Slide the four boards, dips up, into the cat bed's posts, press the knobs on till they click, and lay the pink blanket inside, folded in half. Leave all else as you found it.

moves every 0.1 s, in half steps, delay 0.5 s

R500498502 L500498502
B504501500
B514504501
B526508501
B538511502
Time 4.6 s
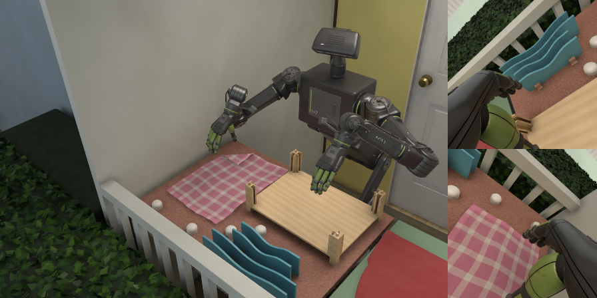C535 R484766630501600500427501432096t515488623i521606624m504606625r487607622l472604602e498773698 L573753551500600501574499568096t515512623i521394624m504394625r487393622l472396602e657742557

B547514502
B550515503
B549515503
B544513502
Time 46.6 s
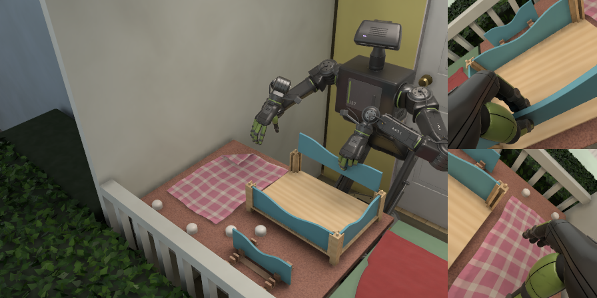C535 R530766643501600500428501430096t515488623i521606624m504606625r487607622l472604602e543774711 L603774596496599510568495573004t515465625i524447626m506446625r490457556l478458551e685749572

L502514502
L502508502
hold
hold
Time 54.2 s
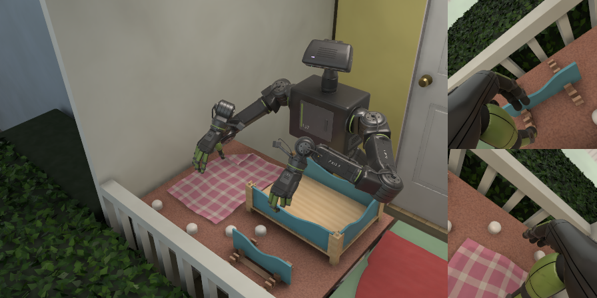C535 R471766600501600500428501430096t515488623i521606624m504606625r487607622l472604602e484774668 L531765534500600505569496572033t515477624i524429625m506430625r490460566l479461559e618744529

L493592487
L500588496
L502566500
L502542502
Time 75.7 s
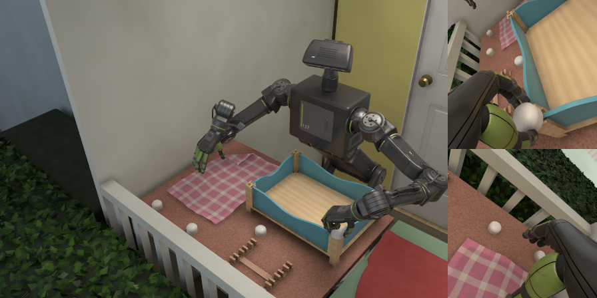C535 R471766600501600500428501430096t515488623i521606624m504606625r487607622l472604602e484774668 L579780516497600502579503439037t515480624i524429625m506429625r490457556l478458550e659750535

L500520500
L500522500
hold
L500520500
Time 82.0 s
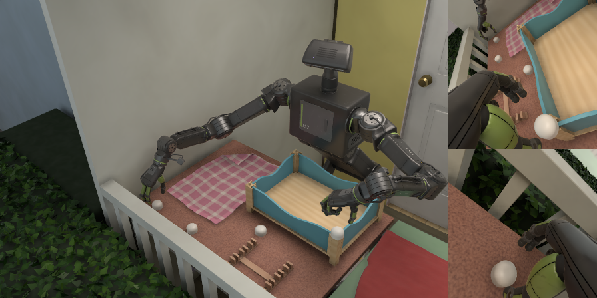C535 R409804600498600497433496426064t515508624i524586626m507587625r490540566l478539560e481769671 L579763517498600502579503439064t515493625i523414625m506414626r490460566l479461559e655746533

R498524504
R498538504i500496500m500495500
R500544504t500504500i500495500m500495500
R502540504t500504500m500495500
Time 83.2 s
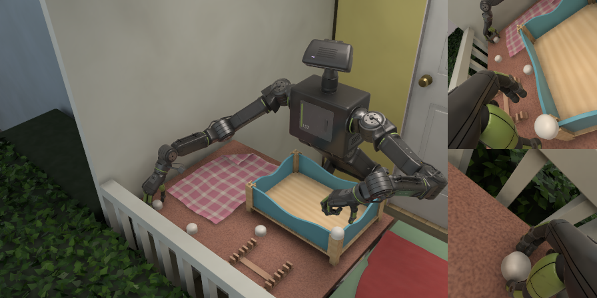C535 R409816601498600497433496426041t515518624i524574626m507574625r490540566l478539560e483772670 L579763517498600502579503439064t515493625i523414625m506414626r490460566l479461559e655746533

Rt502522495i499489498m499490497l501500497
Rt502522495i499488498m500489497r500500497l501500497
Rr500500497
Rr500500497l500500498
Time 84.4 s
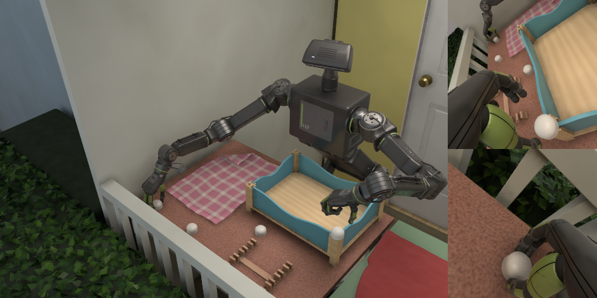C535 R409814601498600497433496426037t515520624i523571626m506572625r491540559l479539554e482772670 L579763517498600502579503439064t515493625i523414625m506414626r490460566l479461559e655746533

R502382502r500501499l500501499
R504386502
R522392500
R544404497500496500500
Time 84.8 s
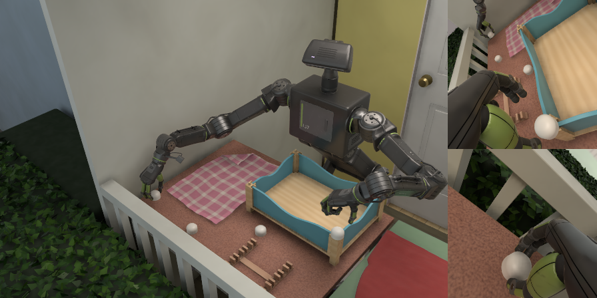C535 R409797601498600497433496426037t515520624i523571626m506572625r490541557l478541551e480766671 L579763517498600502579503439064t515493625i523414625m506414626r490460566l479461559e655746533

R566434495500482500500
R582464492500468500500
R597488488500464498500
R609496487500464498500
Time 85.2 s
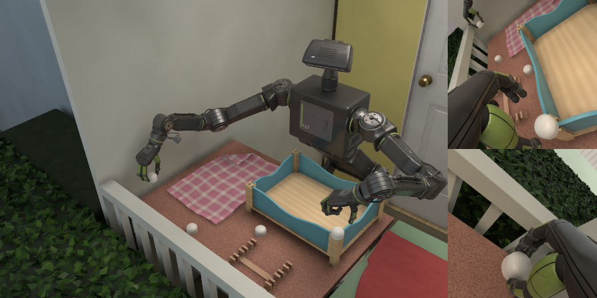C535 R411772600498600497433496426037t515520624i523571626m506572625r490542556l478542551e477756669 L579763517498600502579503439064t515493625i523414625m506414626r490460566l479461559e655746533

R615500487500464498500
R617500485500464498500
R615500485502464498500
R615500485502464498500
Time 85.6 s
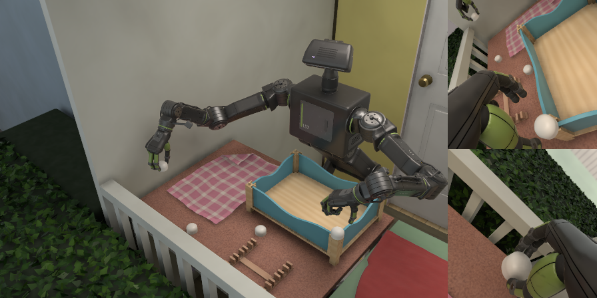C535 R427763598498600497448496415037t515520624i523571626m506571625r490542556l478542551e477758671 L580763517498600502579503439064t515493625i523414625m506414626r490460566l479461559e655746533

R615500485500464498500
R615500487500466498500
R615500487500466498500
R615500485500464498500e508510479
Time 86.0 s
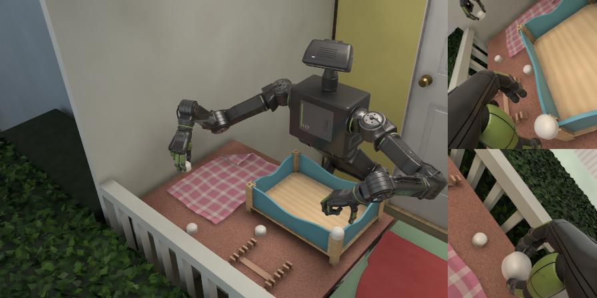C535 R451762595498600497471496404037t515520624i523571626m506571625r490542556l478542551e478764673 L580763517498600502579503439064t515493625i523414625m506414626r490460566l479461559e655746533

R613498485500464498500e501496486
R611498487500466498500e502494480
R606498490500466498500
R591500489500470498500
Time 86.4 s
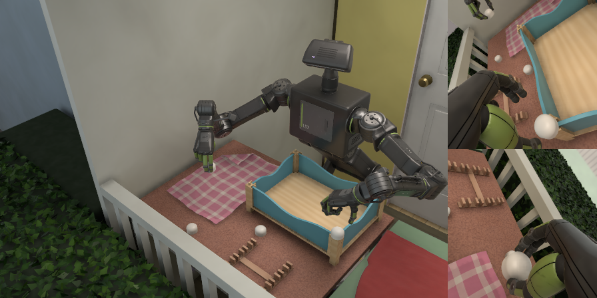C535 R476762592499600496496496400037t515520624i523571626m506571625r490542556l478542551e481769670 L580763517498600502579503439064t515493625i523414625m506414626r490460566l479461559e655746533

R560510493500480498500
R528520500
R510516503
R502506504
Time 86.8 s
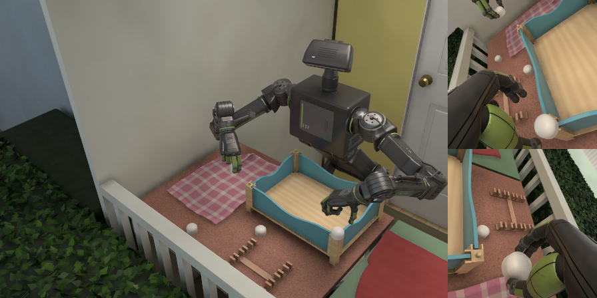C535 R500762589500600496522497402037t515520624i523571626m506571625r490542556l478542551e482768665 L580763517498600502579503439064t515493625i523414625m506414626r490460566l479461559e655746533

hold
hold
R498512502500500498500
R496524502502500498500
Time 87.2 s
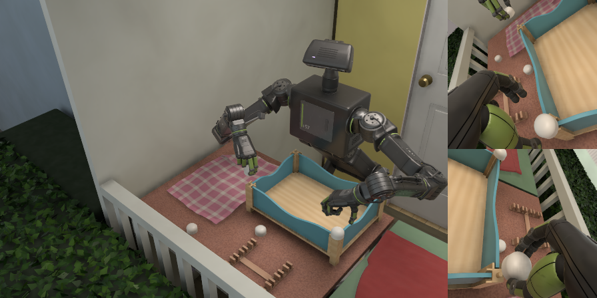C535 R508765587501600497530497405037t515520624i523571626m506571625r490542556l478542551e484770662 L580763517498600502579503439064t515493625i523414625m506414626r490460566l479461559e655746533

R496534502
R496534500
R498530502
R498522502500502500500
R500518502
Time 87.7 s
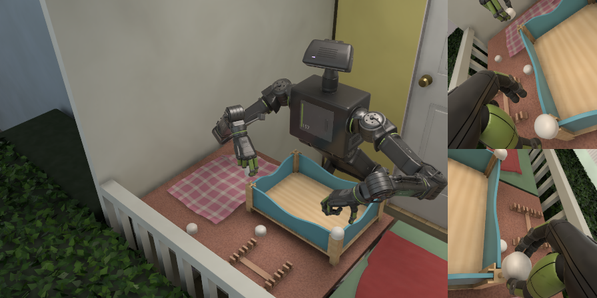C535 R508767587502600497530496405037t515520624i523571626m506571625r490542556l478542551e484773664 L580763517498600502579503439064t515493625i523414625m506414626r490460566l479461559e655746533

R500514504
R500512504
R500512502
hold
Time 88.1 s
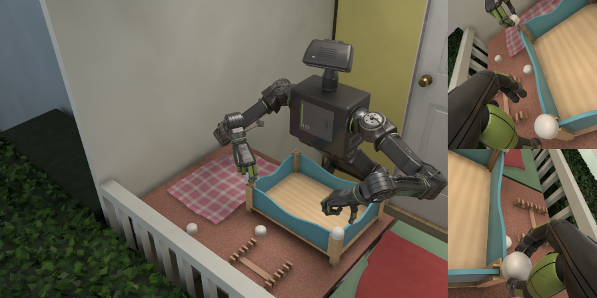C535 R507775587502600498530497405037t515520624i523571626m506571625r490542556l478542551e486776667 L580763517498600502579503439064t515493625i523414625m506414626r490460566l479461559e655746533

hold
hold
R500504504t503535489i498482495m500484494l500500501
R500510504t505547479i497475492m499477490
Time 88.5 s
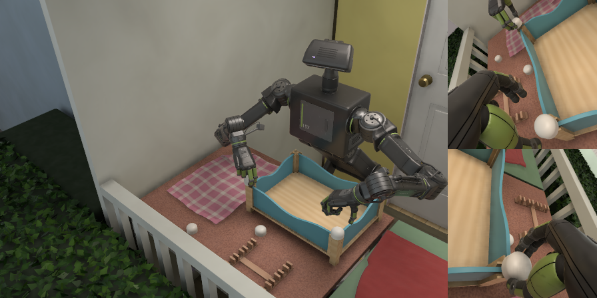C535 R507778587502600498529497404037t515520624i523571626m506571625r490542556l478542551e486778668 L580763517498600502579503439064t515493625i523414625m506414626r490460566l479461559e655746533

R500514502t506548478i497475491r500501500
R500516502t506549477i497474491m499476490
R500522502502500498500i498473491l501500500
R500524502
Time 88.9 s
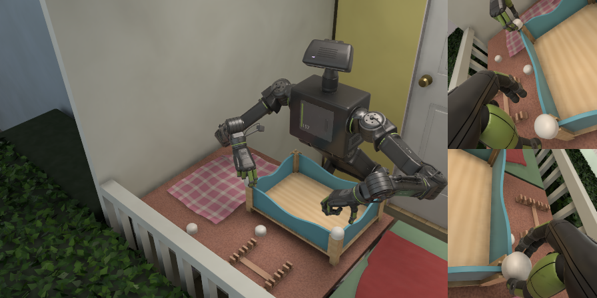C535 R507779587502600498529497404036t515520624i523571626m506571625r490542556l478542551e486778668 L580763517498600502579503439064t515493625i523414625m506414626r490460566l479461559e655746533

hold
R500518502
hold
hold
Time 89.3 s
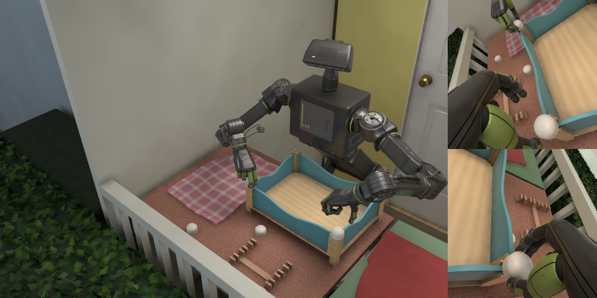C535 R507781587502600497529497404034t515521624i523570625m505570624r490543556l478542551e487780670 L580763517497600502579503439064t515493625i523414625m506414626r490460566l479461559e655746533

R500506502t504542483i496479493m500480493r500500499l500500499
R500496502t503535488i497483495m500484495
R500494502t502527492i497487496m500487496r499501498l500501499
Rt500519496i498491498m500491498
R500490504t500513498i498494499m501494499
R500486504t500511498i499496499m501496499l500499500
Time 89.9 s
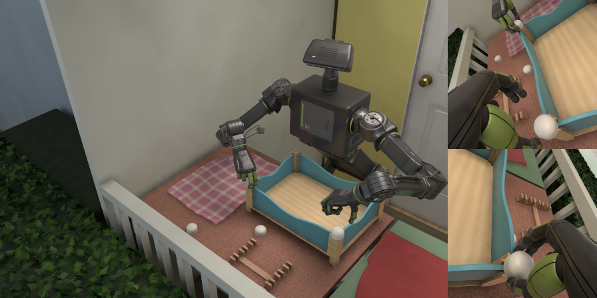C535 R507781587502600497529497404033t516521624i525569625m505570624r490543556l478542551e487780670 L580763517498600502579503439064t515493625i523414625m506414626r490460566l479461559e655746533

R500482502t500509498i499496499m501496499r500500501l500499501
R500478502t500508499i499496499m500496499r500499502
Rt499507499i499496499m500496499r500499503l501499502
Rt499506499m500496499r500499503l501499502
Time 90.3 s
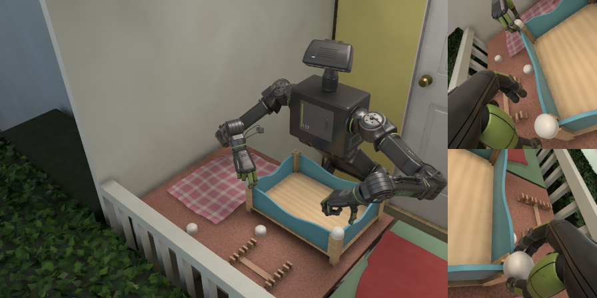C535 R507781587503600498529497404035t516520625i524569625m505570625r489544555l478543550e487779669 L579763517498600502579503439064t515493625i523414625m506414626r490460566l479461559e655746533

R500494504i500497499m500497499r500499503l501499503
Rt500506499
R500500502t500503500i500499500m500499500
R498486502t500501500r500500499l500500499
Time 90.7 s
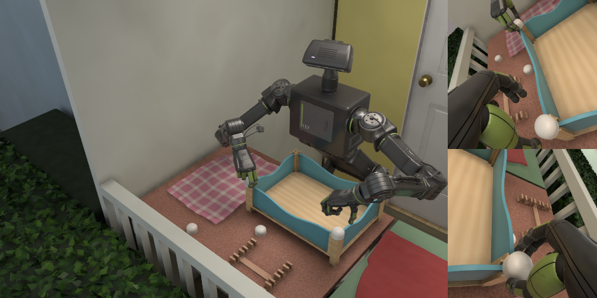C535 R507779587503600498529497404038t516518625i524571626m506572626r490543556l477542551e486778668 L580763517498600502579503439064t515493625i523414625m506414626r490460566l479461559e655746533

R496468500t500498500i500501500m500501500
R482446495t500495500i500505500m500505500
R461436489500502502500t500485500i500517500m500516500r500499503l501499502
R438450479500514502500t500488500m500515500r500498503l501499504
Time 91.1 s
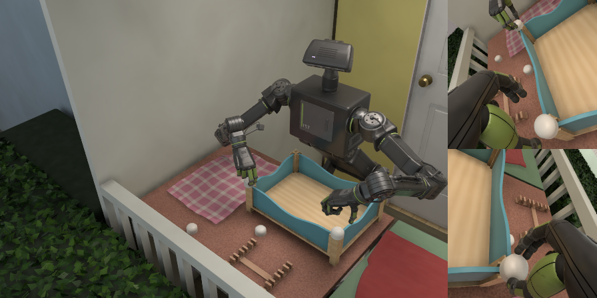C535 R507778587503600498529497404035t515520624i524569625m506570625r490542559l478541554e486778668 L580763517498600502579503439064t515493625i523414625m506414626r490460566l479461559e655746533

R424476472498524500500r500497504
R413492467498528500500t500498500r500499503l500500503
R405496465498526500500
R401498462498526502500r500500502l500500502
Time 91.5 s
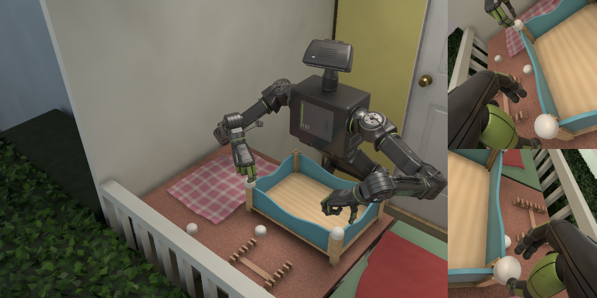C535 R506772587503600498529497404037t515519624i524571625m506572625r490542558l478541553e485774665 L580763517498600502579503439064t515493625i523414625m506414626r490460566l479461559e655746533

R401498462498526502500r500500502
R401498462498526502500
R401500462498526502500r500501501l501500501
R405512463498528502500r500501501
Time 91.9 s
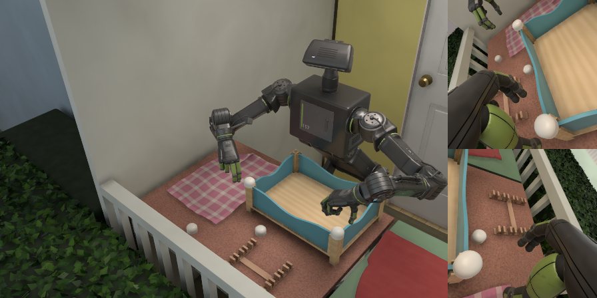C535 R488765579502600498513497401064t515507625i524586625m506586625r490539563l478540557e482765661 L579763517498600502579503439064t515493625i523414625m506414626r490460566l479461559e655746533

R411528467498530502500
R430556473498520502500
R450580482
R473600490
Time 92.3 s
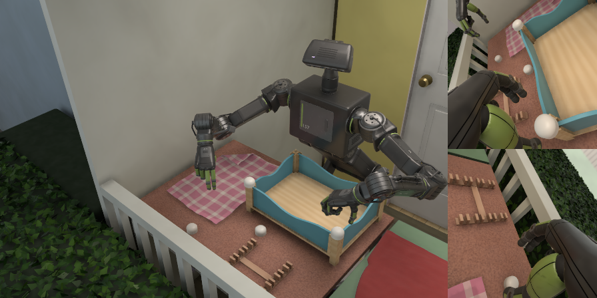C535 R466765571502600497494497400064t515507625i524586625m506586625r490539565l478540559e482759655 L580763517498600502579503439064t515493625i523414625m506414626r490460566l479461559e655746533

R492602499
R502600502
R502590502
R502568502
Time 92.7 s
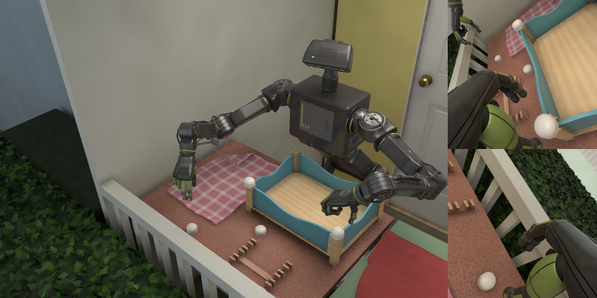C535 R450774564501600497478497402064t515507625i524586625m506586625r490540566l479540560e484758651 L580763517498600502579503439064t515493625i523414625m506414626r490460566l479461559e655746533

R502546502
R500520502
hold
hold
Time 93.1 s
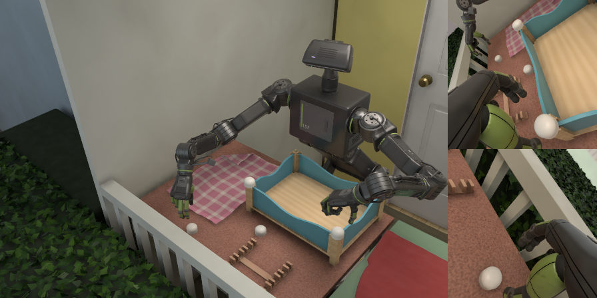C535 R447796563500600497478497403064t515507625i524586625m506586625r490540566l479540560e487768652 L580763517498600502579503439064t515493625i523414625m506414626r490460566l479461559e655746533

hold
R502508504t500504500i500495500m500495500
R502522506
R504536506t500504500i500495500m500495500
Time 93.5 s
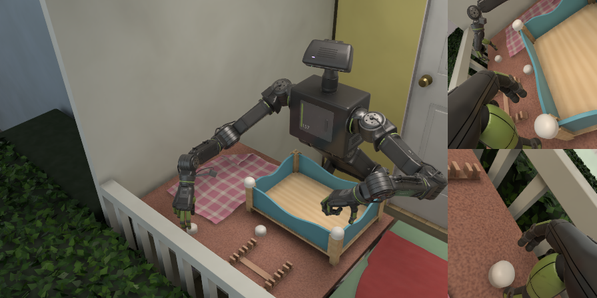C535 R447804562500600496478496403064t515507625i524586625m506586625r490540566l479540560e488770653 L580763517498600502579503439064t515493625i523414625m506414626r490460566l479461559e655746533

R502542504t500504500i500495500m500495500
R502540502t500504500i500495500m500495500
R500528502t500504500i500495500m500495500
R500514504t500504500i500495500m500495500
Rt500504500i500495500m500495500
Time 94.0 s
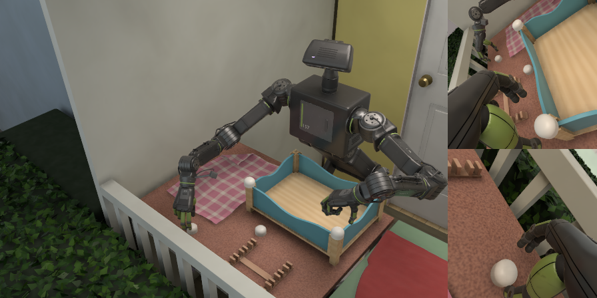C535 R448808563500600496478497403057t515510625i524582625m506582625r490540566l479540560e489772653 L580763517498600502579503439064t515493625i523414625m506414626r490460566l479461559e655746533

R500498502t500504500i500495500m500495500
Rt500505500i500495500m500495500
Rt500501500i499500500m500499500
Rt501510498i499497499m500497499r500500499l500500499
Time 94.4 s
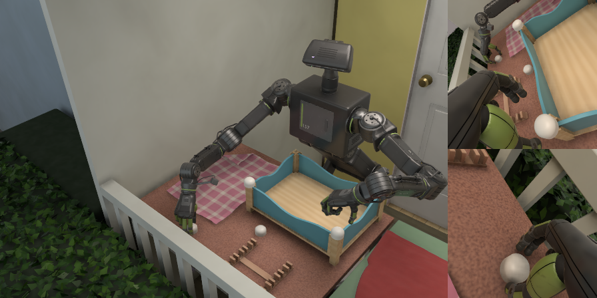C535 R448816563500600497478497403046t515515625i524576625m506576625r490540566l479540560e490775653 L580763517498600502579503439064t515493625i523414625m506414626r490460566l479461559e655746533

Rt501518496i499493498m500494497r500500497l500500497
Rt501523495i499490498m500490497
Rt501520496m500490497r500500497
Rt502521496i499488498m500488497r500500497l501501498
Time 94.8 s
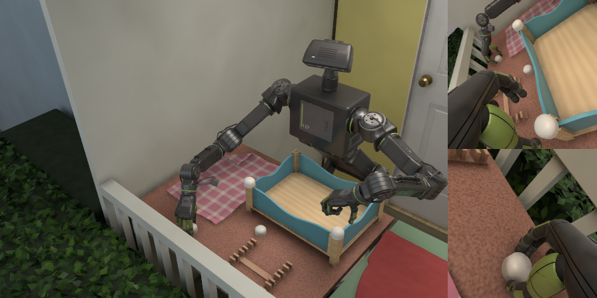C535 R448816563500600496478496403040t515517625i524571626m506572626r490540566l479540560e490775653 L580763517498600502579503439064t515493625i523414625m506414626r490460566l479461559e655746533

Rt502521495l501501498
Rr500500497l501501498
R500496504l500500498 L498498504500502500500
R500482504t502522495r500501497l500500498 L487498513500506500500
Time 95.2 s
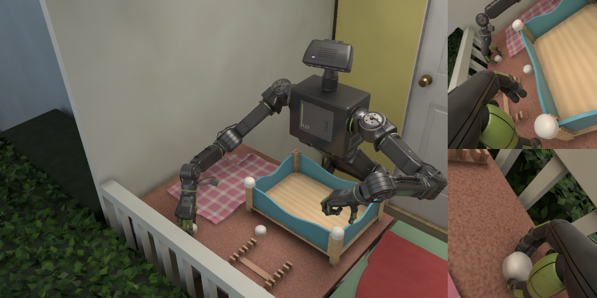C535 R448816563500600496478497403037t515520624i524571625m506572625r490540563l479540557e490775653 L580763517498600502579503439064t515493625i523414625m506414626r490460566l479461559e655746533

R500466504 L470498524500510500500
R500442502r500501498l500501498 L447500538500518500500
R498426504 L428500550500526500500
R498416502 L416500559500530500500
R500414502r500501499l500500499 L413500563500532500500
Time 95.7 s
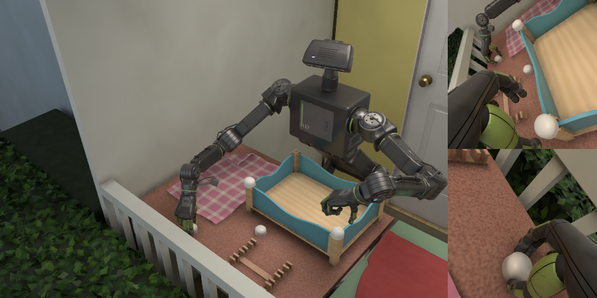C535 R448815563500600497478497403037t515519624i524570626m506571625r490540560l479541554e490775653 L579763517498600502578503438064t515493625i523414625m506414626r490460566l479461559e654746533

R500412502 L411500563500532500500e399500494
R500414504 L413500563500532500500e398494500
R502412504r499501499 L411500565500532502500
R500414502 L411502565500532502500
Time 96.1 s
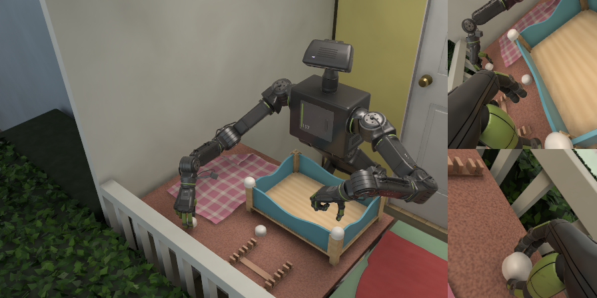C535 R448803563500600496478496403037t515519624i524570626m506571625r490541557l478541552e487770653 L567763525498600503568503427064t515493625i523414625m506414626r490460566l479461559e640749530

R500416502 L411502563500534502500
R500420502 L414504561498534500500
R500434502 L424512556498534500500
R502454502 L435528547500532502500
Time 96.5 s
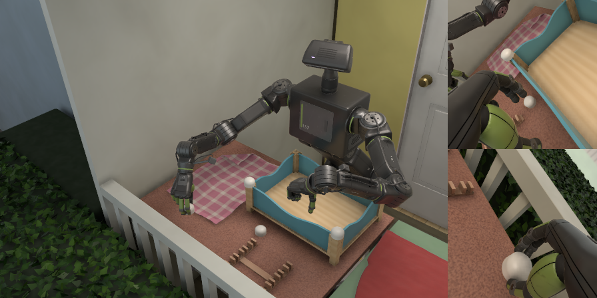C535 R448784563500600496478496403037t515519624i524570626m506571625r490542556l478541551e485761651 L547764538499600503548503412064t515493625i523414625m506414626r490460566l479461559e618749529

R502476502 L451554538500520502500
L460580529500508500500e468528525
L477598518e489538515
L492602507
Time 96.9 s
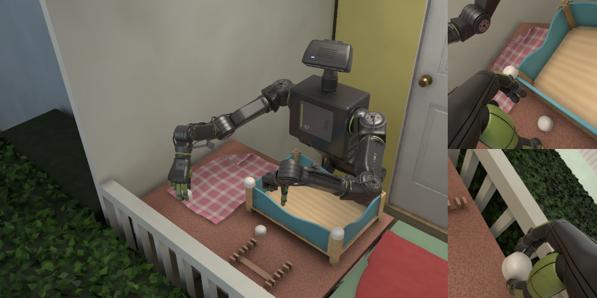C535 R448767563500600496478496402037t515519624i524570626m506571625r490543556l478541551e483752648 L528765551500600503525503403064t515493625i523414625m506414626r490460566l479461559e595747536

L502600502
L504592500
L504570500
L502546502
